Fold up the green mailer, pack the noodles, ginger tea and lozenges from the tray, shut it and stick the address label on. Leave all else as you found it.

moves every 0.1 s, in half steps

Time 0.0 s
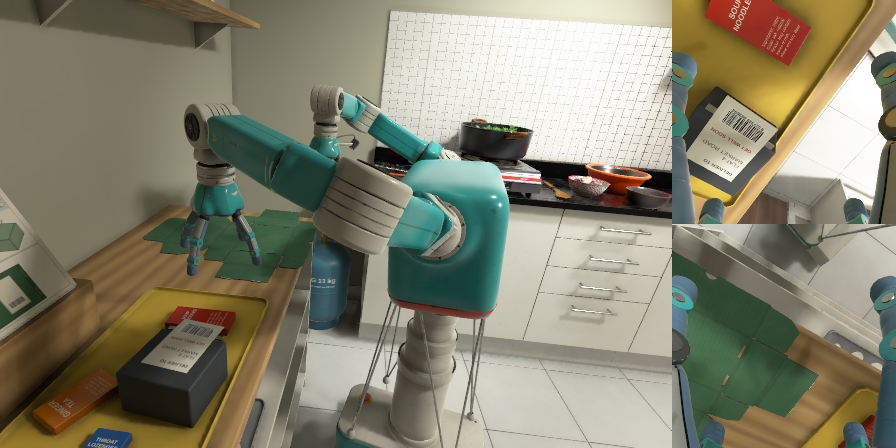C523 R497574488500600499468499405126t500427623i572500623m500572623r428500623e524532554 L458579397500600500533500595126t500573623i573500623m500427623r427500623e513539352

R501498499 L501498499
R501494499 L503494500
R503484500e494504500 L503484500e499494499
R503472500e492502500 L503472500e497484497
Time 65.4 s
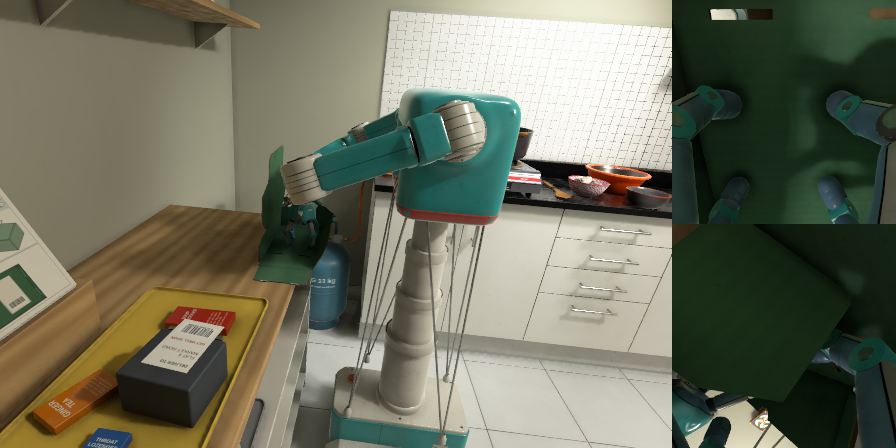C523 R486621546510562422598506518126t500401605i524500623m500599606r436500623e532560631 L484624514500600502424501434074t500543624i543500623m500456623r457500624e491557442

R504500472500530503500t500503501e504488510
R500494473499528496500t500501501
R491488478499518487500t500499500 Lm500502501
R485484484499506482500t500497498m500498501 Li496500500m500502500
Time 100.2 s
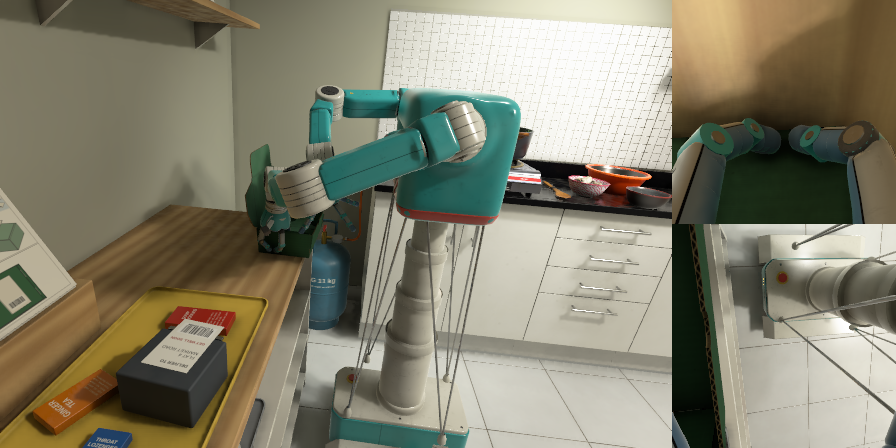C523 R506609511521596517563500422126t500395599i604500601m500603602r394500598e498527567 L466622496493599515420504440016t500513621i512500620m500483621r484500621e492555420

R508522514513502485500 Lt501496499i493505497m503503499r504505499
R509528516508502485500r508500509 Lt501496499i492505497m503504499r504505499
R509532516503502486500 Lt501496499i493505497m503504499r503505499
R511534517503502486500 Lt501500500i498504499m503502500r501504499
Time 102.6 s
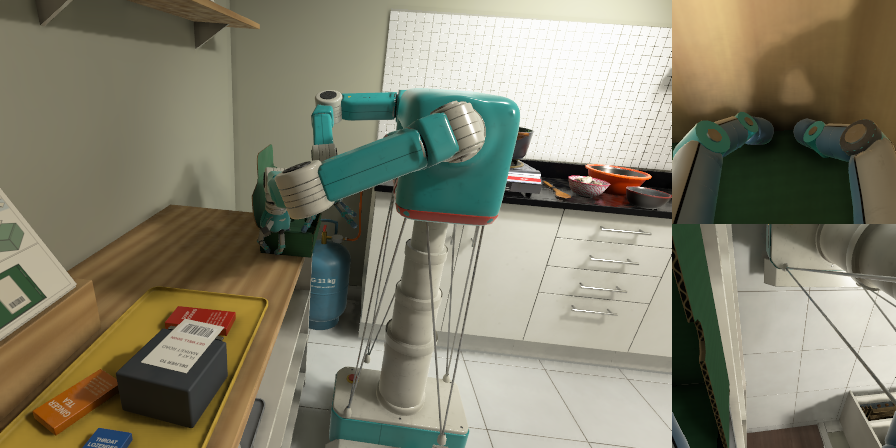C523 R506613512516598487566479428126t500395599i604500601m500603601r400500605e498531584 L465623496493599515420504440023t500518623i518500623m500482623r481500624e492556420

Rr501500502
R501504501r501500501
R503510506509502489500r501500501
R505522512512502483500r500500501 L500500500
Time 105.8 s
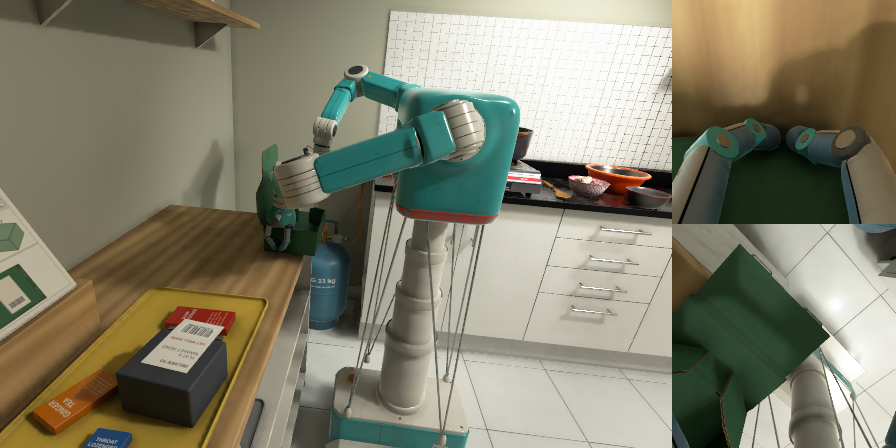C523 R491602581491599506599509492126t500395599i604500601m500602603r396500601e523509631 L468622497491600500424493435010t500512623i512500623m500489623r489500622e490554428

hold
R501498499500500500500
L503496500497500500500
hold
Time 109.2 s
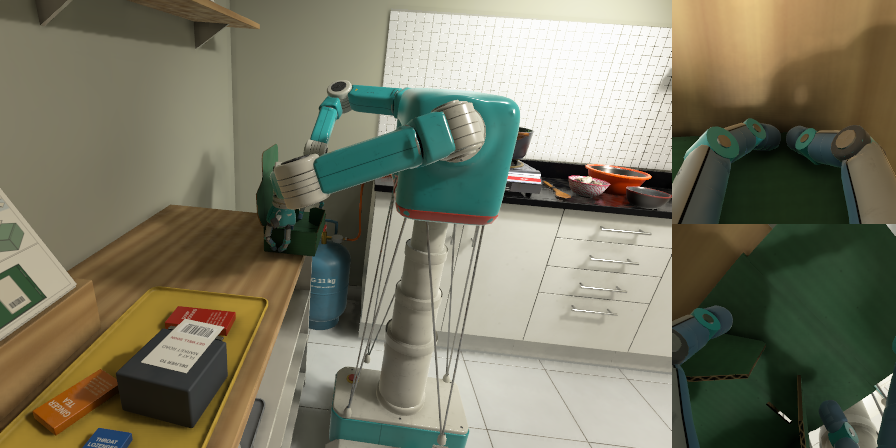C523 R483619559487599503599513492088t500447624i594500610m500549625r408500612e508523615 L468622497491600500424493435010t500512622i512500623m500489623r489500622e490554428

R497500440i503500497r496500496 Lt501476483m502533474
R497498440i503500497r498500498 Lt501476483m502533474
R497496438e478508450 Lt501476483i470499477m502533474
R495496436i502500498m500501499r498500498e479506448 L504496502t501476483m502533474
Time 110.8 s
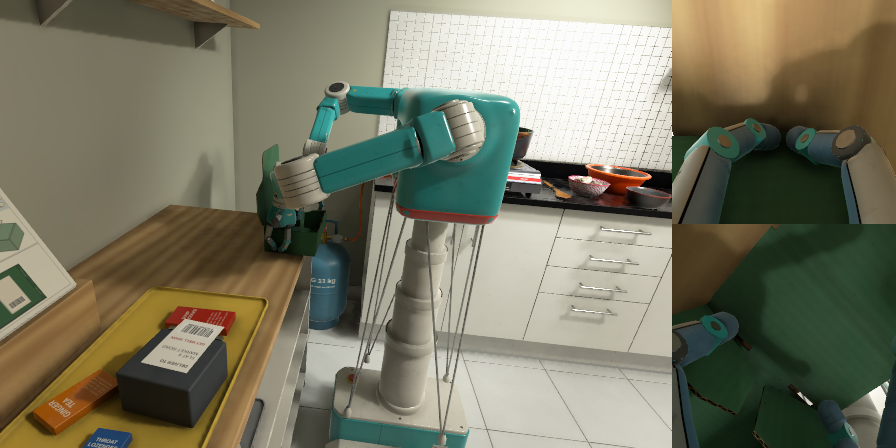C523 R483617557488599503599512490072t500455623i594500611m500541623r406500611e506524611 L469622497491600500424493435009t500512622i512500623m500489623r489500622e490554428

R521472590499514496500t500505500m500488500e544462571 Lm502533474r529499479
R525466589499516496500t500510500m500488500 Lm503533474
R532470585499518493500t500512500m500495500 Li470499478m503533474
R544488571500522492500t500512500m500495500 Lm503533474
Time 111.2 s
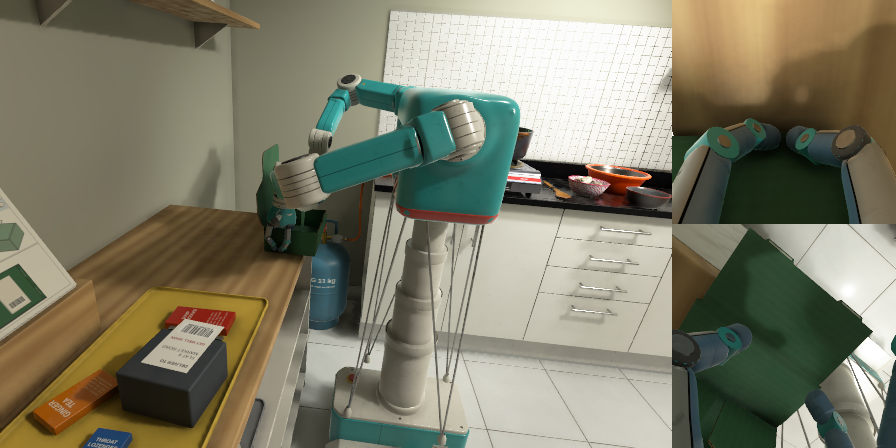C523 R489611576493600503597508477050t500466623i594500611m500530623r407500611e517517627 L469622497491600499424493435009t500512622i512500623m500489623r489500622e490554428

R556504557502528493500t500503500m500495499 Lt501476482m503533473
R565514544503532492500t500515494i501500499m500474489r499500499 Lt501476482m503533473
R569522534503532492500t500504500i503500498m500498500r497500497e526508525 Lt501476482m503533473
R570524531505532493500t500511497i501500499m500488496r498500498e522512518 Lt501476482m503533473
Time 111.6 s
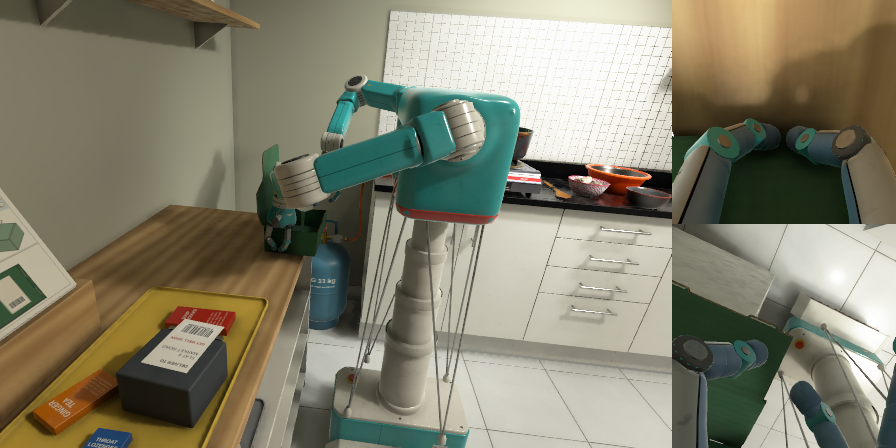C523 R504615585499600506589504455027t500477621i594500610m500517620r408500612e525518635 L469622497491600499424493435009t500512622i512500623m500489623r489500622e490554428

R568524530505532493500t500497503i502500498m500511505r496500496 Lt501476482m503533473
R568524530503534492500i502500498m500508503r498500498 Lt501476482i470499477m503533473
R568522530503534492500 Lt501476482m503533473
R571524530503532492500r498500498 Lt501476482i470499478m503533473
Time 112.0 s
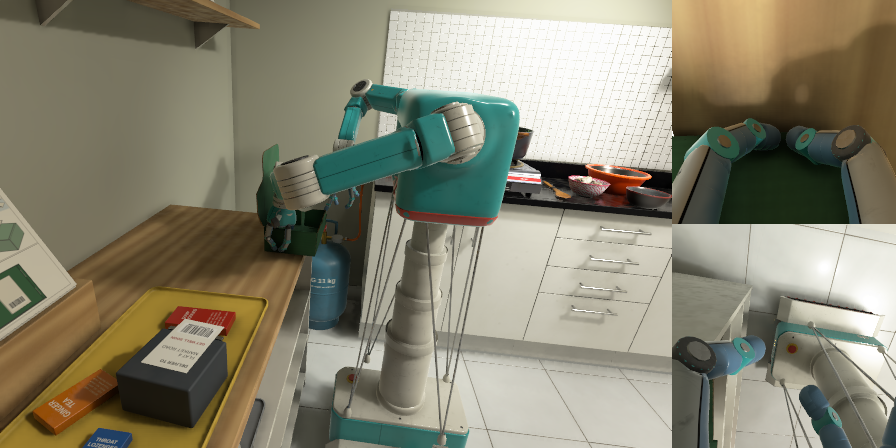C523 R519621592507599508575500434036t500475623i596500609m500524623r409500613e531521640 L469622497491600499424493435009t500512622i512500623m500489623r489500622e490554428

R561520525503528494500r498500498 Lt501476482m503533473
R533510515503516497500 L500498500t501476482m503533473
R510502505 Lt501476482m503533473
Rr496500497 Lt501476482m503533473
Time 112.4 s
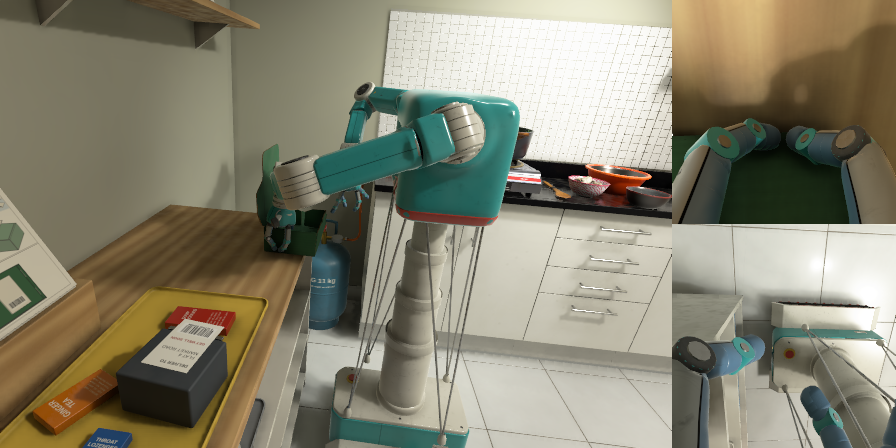C523 R525623594509599509568500427037t500474623i596500608m500525623r410500614e536524643 L469622497491600499424493435009t500512622i512500623m500489623r488500622e490554428

R501498499 Lt501476482m503533473
R504504499497502503500 Lt501476482m503533473
R507526493490510512500r497500497 Lt501476482m503533473
R510548490484518521500r497500497 Lt501476482m503533473
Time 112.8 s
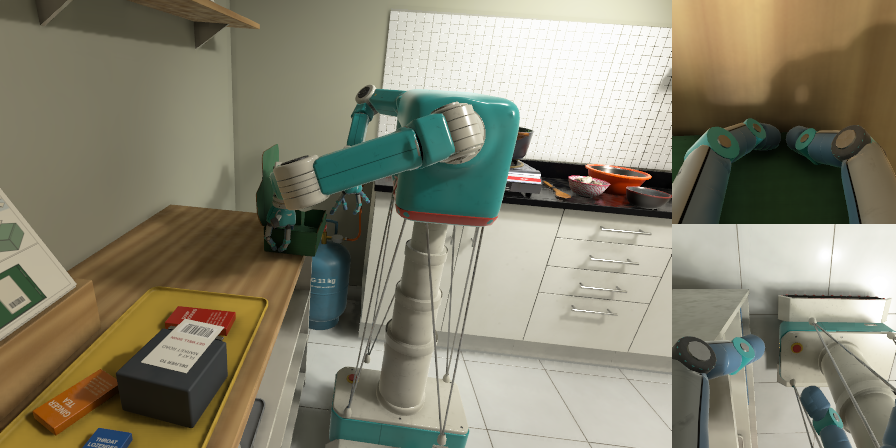C523 R526628593504600504564501423037t500474623i596500608m500525623r407500611e538526644 L469622497491600500424493435009t500512622i512500623m500489623r488500622e490554428

R515554489484520523500r497500497 Lt501476482m503533473
R515554489483520526500 Lt501476482m503533473
R513554488481522526500 Lt501476482m503533473r528499480
R503548489484520523500e551562510 Lt501476482m503533473
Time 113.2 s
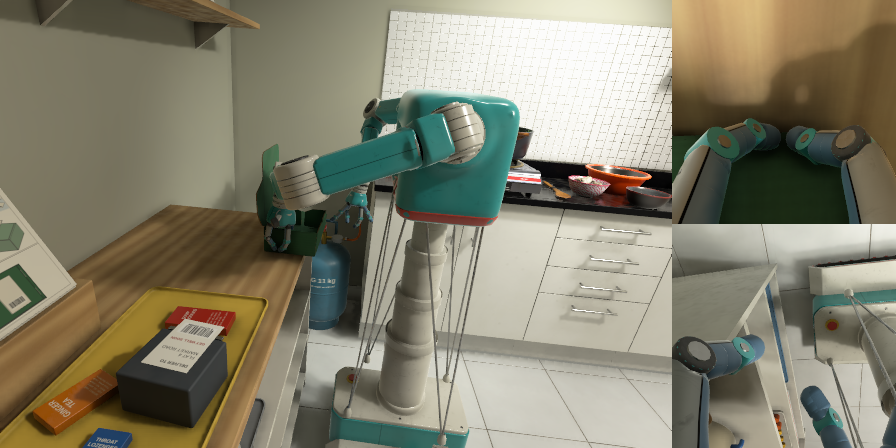C523 R528640590485598492551501414037t500474623i596500608m500525623r407500611e547538648 L469622497491600499424493435009t500512622i512500623m500489623r488500622e490554428

R476530495489512515500e535546506 Lt501476482m503533473
R455502501495504507500e517518503 Lt501476482m503533473
R460466507498494504500e512484508 Lt501475482m503533473
R474440510500486500500e502452509 Lt501475482m503533473
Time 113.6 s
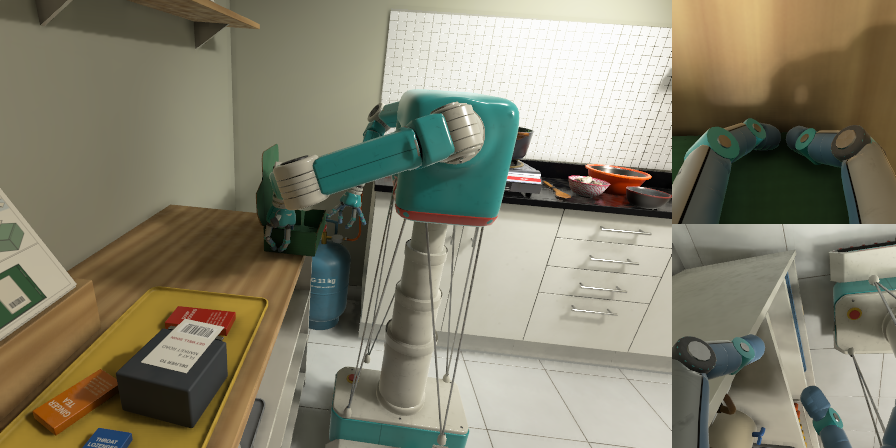C523 R521640591479597489549500413037t500474623i596500608m500525623r407500611e552542649 L468622497491600499424493435009t500512622i512500623m500489623r488500622e490554428

R478432509503480494500r498500498 Lt501475481i470499477m503533472
R479434506507474490500 Lt501475481m503533472
R477438508510470488500 Lt501475481m503533472r528499480
R477442508512468486500r495500496 Lt501475481m503533472
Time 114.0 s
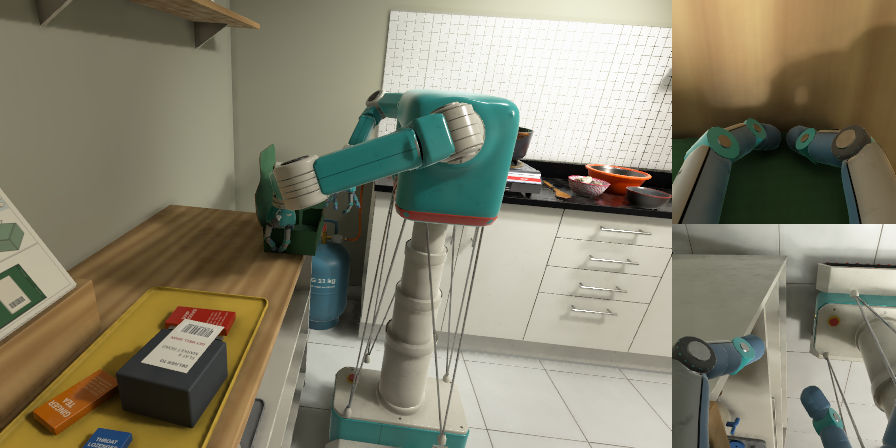C523 R515625593490599491567500426037t500474623i596500608m500525623r410500614e549530649 L468622497491600500425493435010t500512622i512500623m500489623r489500622e490554428

R474446505513468488500r494500495 Lt501475481m503533472
R472452499512466489500r494500494 Lt501475481m503533472r527499481
R468456494510466490500r495500495 Lt501475481m503533472r527499481
R465460492510466493500r495500495 Lt501475481m503533472r527499481
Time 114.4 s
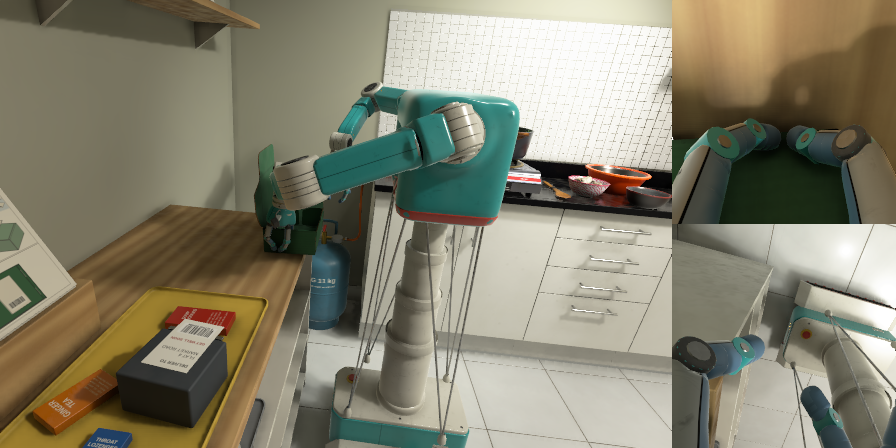C523 R509615593499600498583499445037t500474623i596500608m500525623r407500612e542523647 L469622497491600500425493435010t500512622i512500623m500489623r489500623e490555428

R465462489509464495500r494500494e461476479 Lt501475481i470499478m503533472r527499481
R467466487507464496500r493500493 Lt501475481i471499478m503533472
R467474485503464497500 Lt501475481m503533472
R467480482501464499500r493500493 Lt501475481m503533472
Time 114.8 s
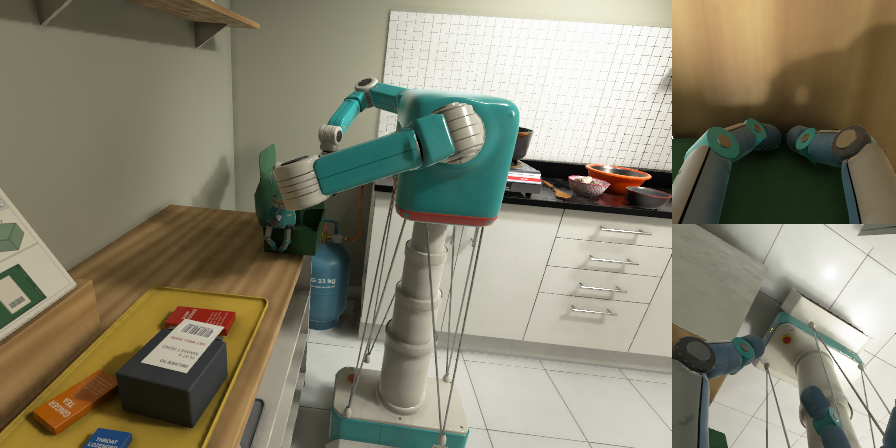C523 R501609590502600501595498470037t500474623i596500608m500525623r406500611e535519642 L469622497491600500424493435010t500512622i512500623m500489623r489500623e490555428

R468482480500464500500r493500492 Lt501475481m503533472
R470482479499464501500r493500492 Lt501475481m503533472
R471486478500464500500r493500492 Lt501475481i471499479m503533472
R473488476500464500500r493500491 Lt501475481m503533472
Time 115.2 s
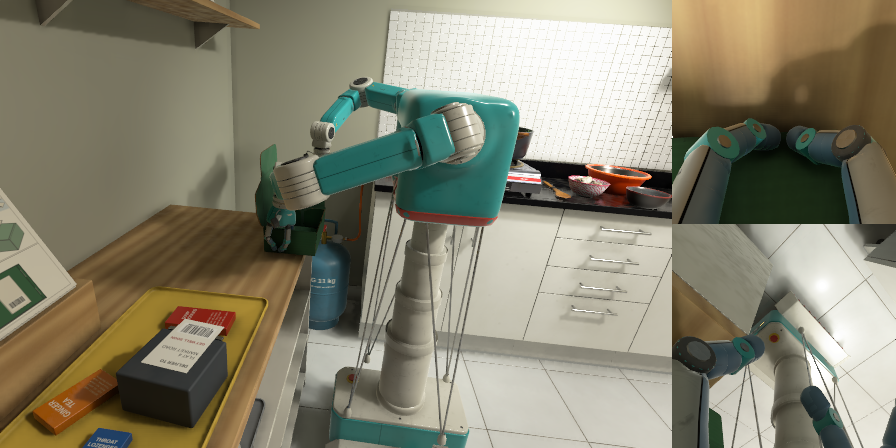C523 R495607586503600502600498494037t500474623i596500608m500525623r404500609e529519638 L469622497491600500424493435010t500512622i512500623m500489623r489500623e490555428

R476488474499464501500r493500491 Lt501475481m504533472
R481490479499468501500r492500490 Lt501475481m504533472
R492494488500482500500r493500491 Lt501475481m504533472
Rr493500490 Lt501475481m504533472
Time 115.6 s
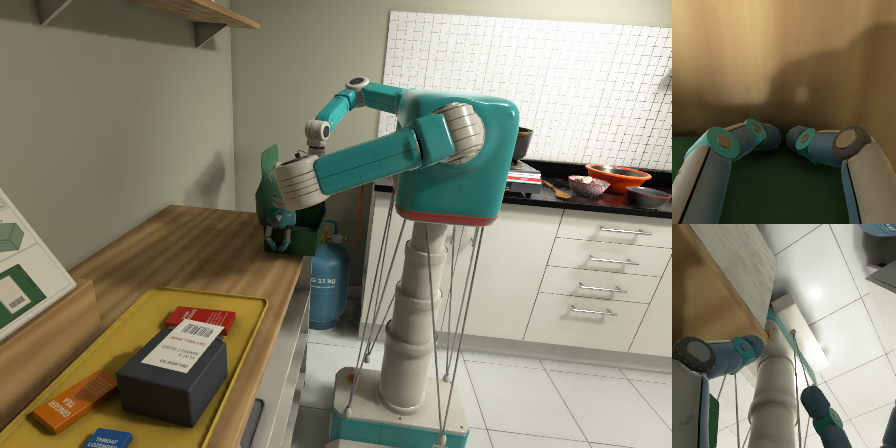C523 R490605582502600502599497516037t500474623i596500608m500525623r400500605e525519635 L469622497491600500424493436009t500512622i512500623m500489623r489500623e490555428

Rr494500491 Lt501475481m504533472r527499481
Rr494500491 Lt501475481m504533472r527499481
R501496499r495500492 Lt501475481m504533472r527499481
R492494491500488500500r496500493 Lt501475481m504533472r527499481
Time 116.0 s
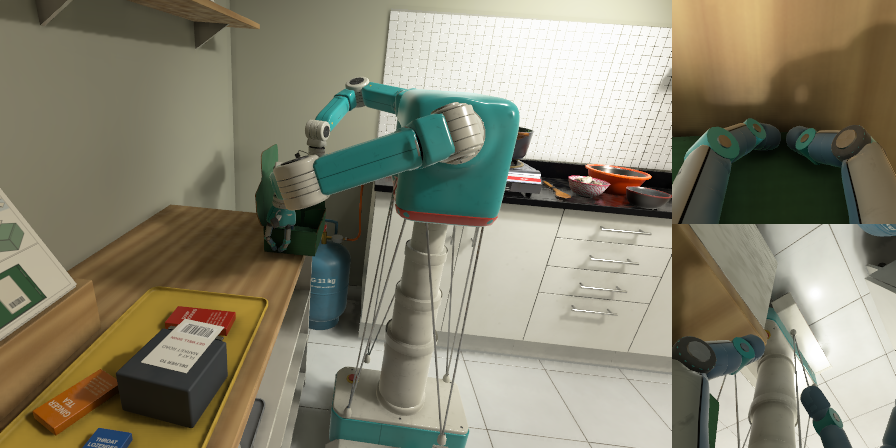C523 R490605582502600502599497517037t500474623i596500608m500525623r398500602e525519635 L469622497491600500424493436009t500512622i512500623m500489623r489500623e490555428

R482492481500472500500r496500494 Lt501475481m504533472r527499481
R481492474500464500500r497500494e475494476 Lt501475481m504533472r527499481
R484494471499464501500r497500495 Lt501475481m504533472r527499481
R487496471499464501500r497500495 Lt501475481i471499479m504533472
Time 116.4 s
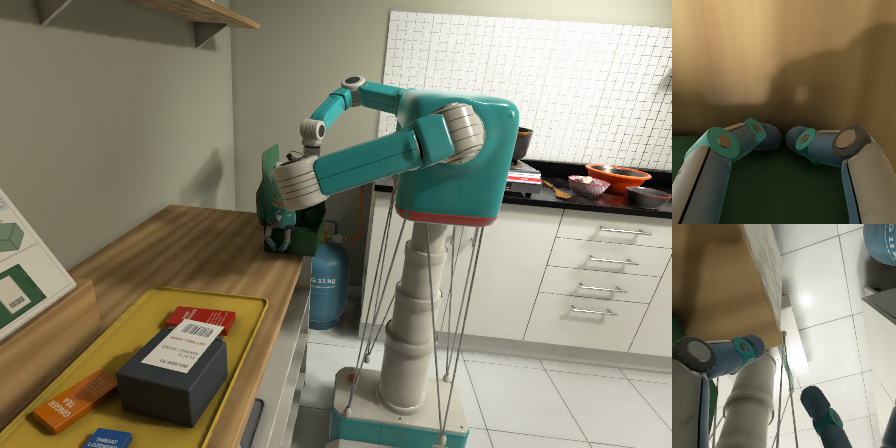C523 R486604576502600501591498542037t500474623i596500608m500525623r398500602e520518631 L469622497491600500424493436009t500512622i512500623m500489623r489500623e490555428

R486496473500462500500r497500495 Lt501475481i471499479m504534472
R487494471501464501500r498500495 Lt501475481i471499479m504534472
R491496470500464503500r498500496 Lt501475481i471499479m504534472r527499482
R497498470501464504500r498500496 Lt501475481i471499479m504534472r527499482
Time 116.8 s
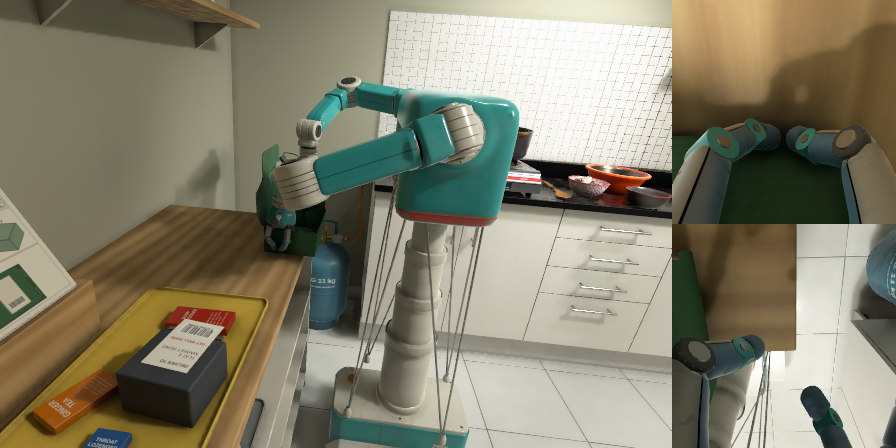C523 R483604570501600502575498566037t500474623i596500608m500525623r399500603e516519626 L469622497491600500424493436009t500512622i512500623m500489623r489500623e490555428

R501498469502464509500r498500496 Lt501475481i471499479m504534472r527499482
R503498470502466509500r497500496 Lt501475481i471499479m504534472
R504498469502466509500r497500495 Lt501475481i471499479m504534472
R513494469504464510500r497500495 Lt501475481i471499479m504534472r527499482
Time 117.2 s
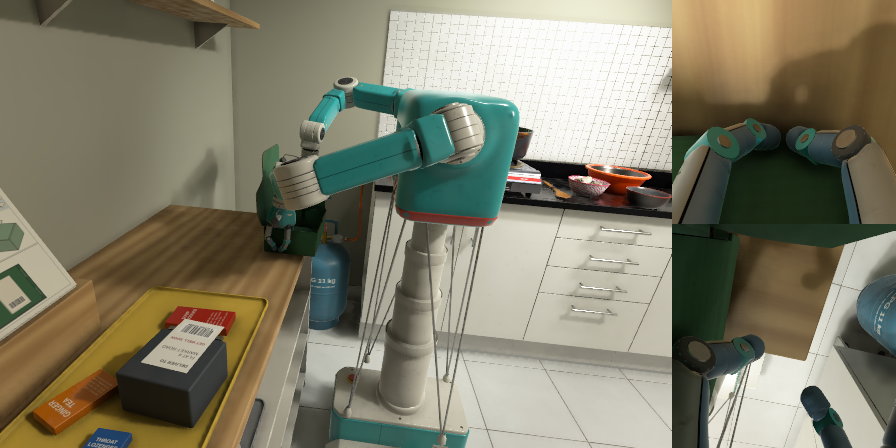C523 R483604564495600503558500582037t500474623i596500608m500525623r399500604e513520622 L469622497491600500424493436009t500512622i512500623m500489623r488500623e490555428

R521490470504464510500r500500499 Lt501475481i471499479m504534472r527499482
R528488471504466510500r502500502 Lt501475481i471499479m504534472r527499482
R532488470504466510500r503500503e491486484 Lt501475481i471499479m504534471r527499482
R530490467507466510500 Lt501475481i471499479m504534471r527499482
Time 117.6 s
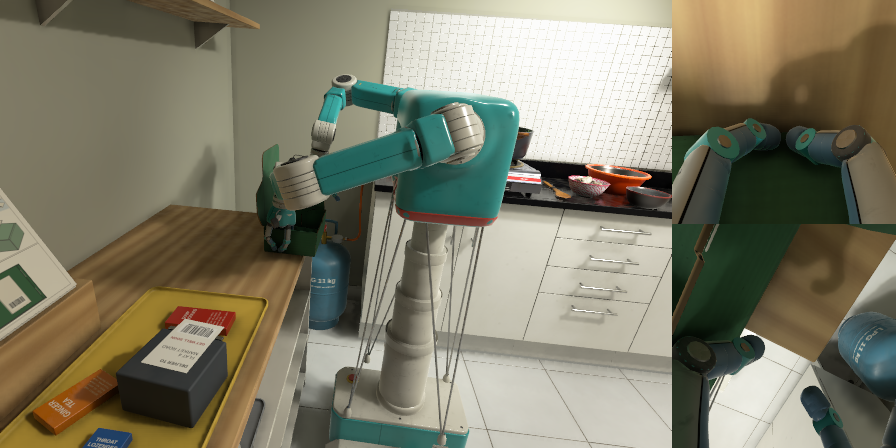C523 R489602557485599504531501595037t500475623i597500608m500525623r403500608e511518619 L469622497491600499424493435009t500512622i512500623m500489623r489500623e490555428

R524494461508466509500t500500499 Lt501475481i471499479m504534471r527499482
R519502458505470506500i499500501r499500499 Lt501475481i471499479m504534471r527499482
R511514459504476504500 Lt501475481i471499479m504534471r527499482
R507530466503488503500t500498500 Lt501475481i471499479m504534471r527499482
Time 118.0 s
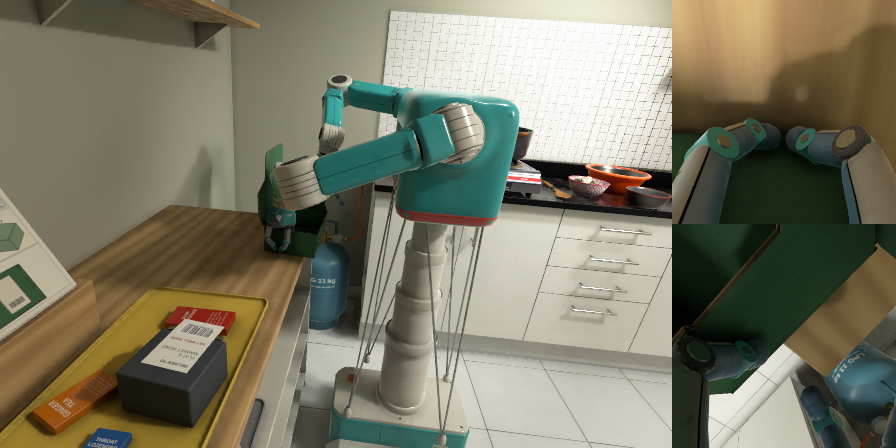C523 R491603549480598504512499599034t500478621i597500608m500525623r405500609e507518612 L469622497491600499424493436009t500512622i513500623m500489623r488500623e490555428

R504548475501498504500t500495502 Lt501475481i471499479m504533472r527499482
R500556489499508514500 Lt501475481i471499479m504533472r527499482
R501558499498516524500t500493503 Lt501475481i471499479m504533472r527499482
R503552506495520530500t500494503 Lt501475481i471499479m504533472
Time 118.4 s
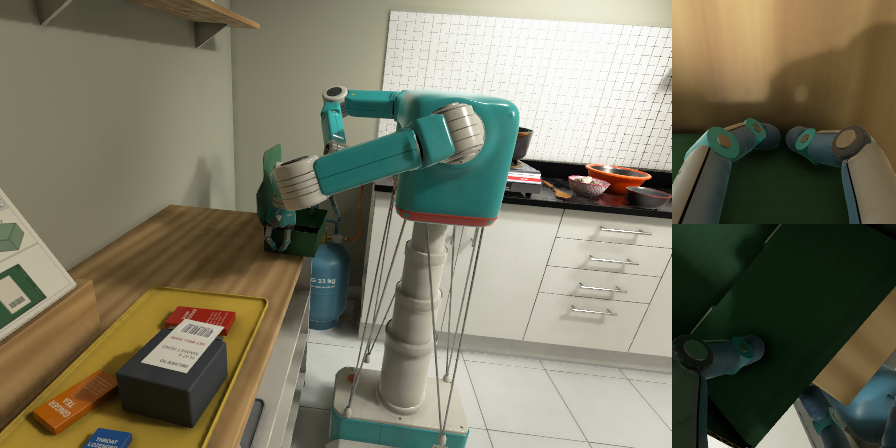C523 R491615546468595504517502598039t500473623i596500608m500525623r405500609e504528607 L469622497491600500424493436009t500511622i513500623m500489622r488500623e490555428

R502546509489520529500 Lt501475481i471499479m504533471r527499481
R501542510486518529500e514558515 Lt501475481i471499479m504533471r527499481
R501538510485518528500t500501500e517558512 Lt501475481i471499479m504533472r527499482
R502524509491512519500t500503499 Lt501475481i471499479m504533472r527499482
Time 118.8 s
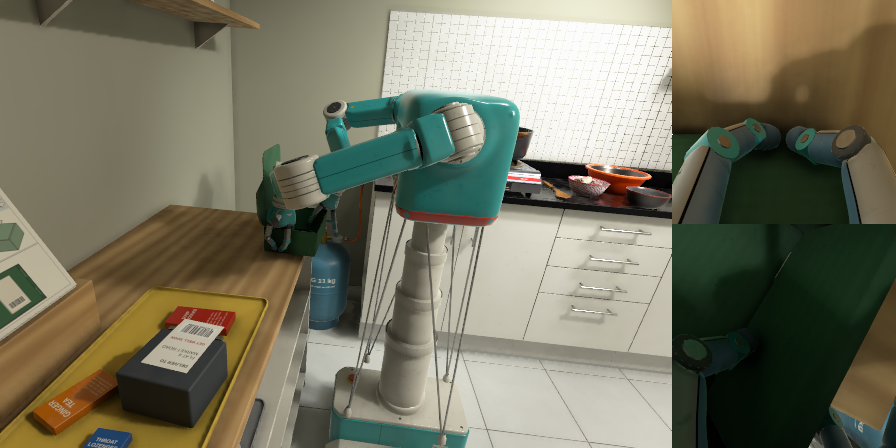C523 R491623547449586500527516595042t500469625i596500608m500525623r405500609e506541609 L469622497491600500424493436009t500511622i513500623m500489622r488500623e490554428

R503510506497506508500t500504499 Lt501475481i471499479m504533472r527499482
Rt500504499 Lt501475481i471499479m504533472r527499482
Rt500505499 Lt501475481i471499479m504533472r527499482
Rt500505498 Lt501475481i471499479m504533472r527499482
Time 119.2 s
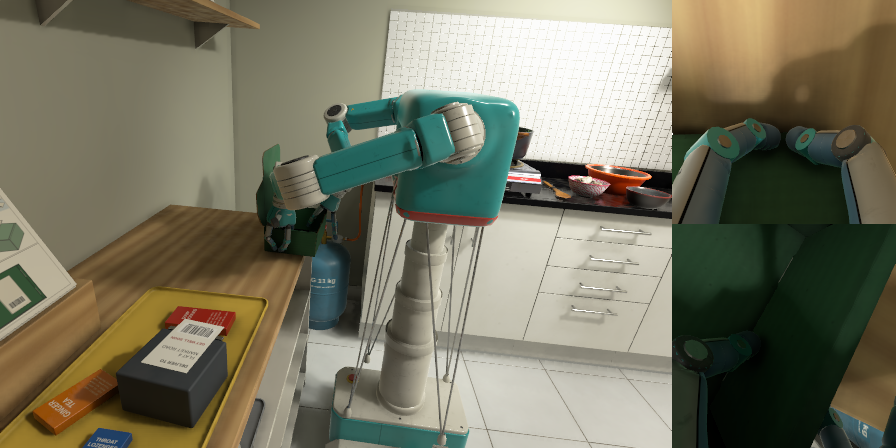C523 R491624547447585500528518594040t500471624i596500608m500525623r404500609e507543610 L469622497491600500424493435009t500511622i513500623m500489622r488500623e490554428

Rt500505498 Lt501475481i471499479m504533472r527499482
Rt500505498 Lt501475481i471499479m504533472r527499482
R501498501 Lt501475481i471499479m504533472r527499482
Lt501475481i471499479m504533472r527499482
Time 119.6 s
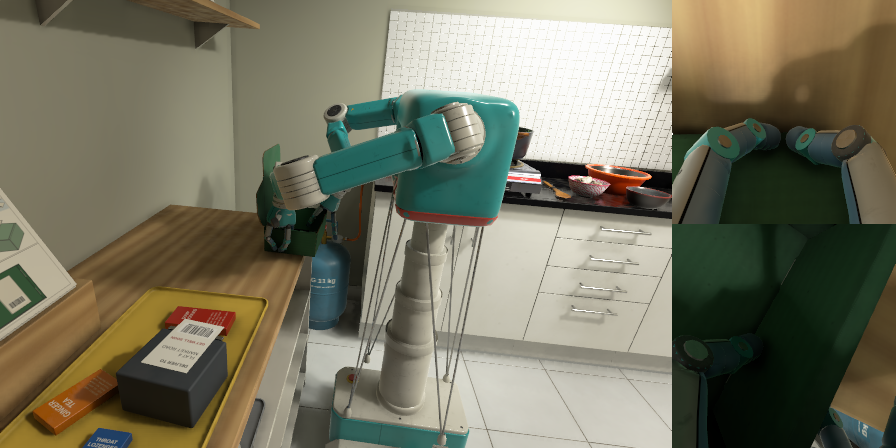C523 R491624547447585500528517594038t500473623i596500608m500525623r404500609e507544610 L469622497491600500424493435009t500511622i513500623m500489622r488500623e490555428

Rt500505499 Lt501475481i471499479m504533472r527499482
Rt500501500m500495500r499500499 Lt501475481i471499479m504533472r526499482
R503498503 Lt501475481i471499479m504533472r526499482
Rt500500499m500495500 Lt501475481i471499479m504533472r526499482
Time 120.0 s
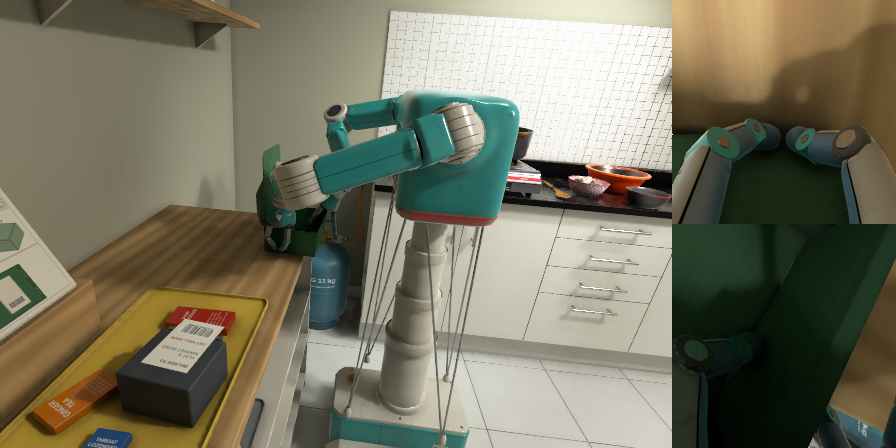C523 R491624548447585500528517594036t500472624i596500608m500522623r405500609e507544610 L469622497491600500424493435009t500511622i513500623m500489622r488500623e490554428

R504498504m500495500r499500499 Lt501475481m504533472r526499482
Rt500502500m500495500 Lt501475481i471499479m504533472r526499482
R503500503500502500500t500501500m500495500 Lt502475481i471499479m504533472r526499482
R504498504m500494500 Lt502475481i471499479m504533472r526499482
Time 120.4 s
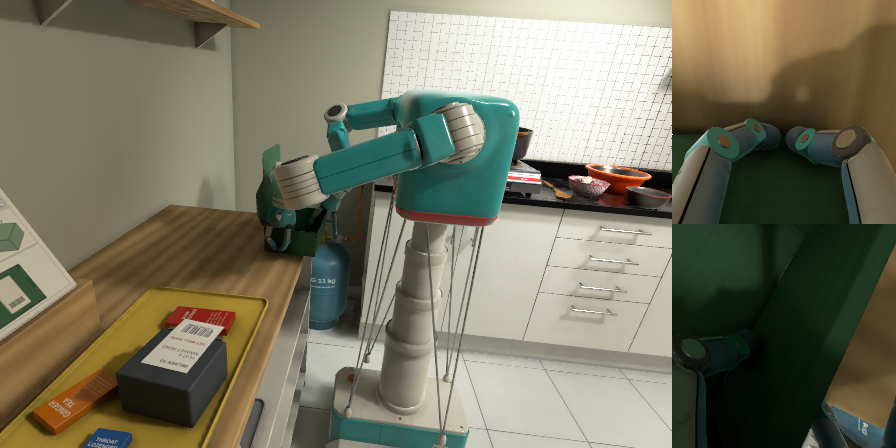C523 R491624548447585500529517594033t500470624i596500608m500517623r405500610e508544610 L469622497491600500424493435009t500511622i513500623m500489622r488500623e490554428

R504498507499500501500m500494500 Lt502475481i471499479m504533472r526499482
R502498511497498500500m500494500 Lt502475481m504533472r526499482
R504498513497498500500m500494500 Lt502475481m505533472r526499482
R504496513497498500500t500504499m500494500 Lt502475481i470499478m505534472r526499482
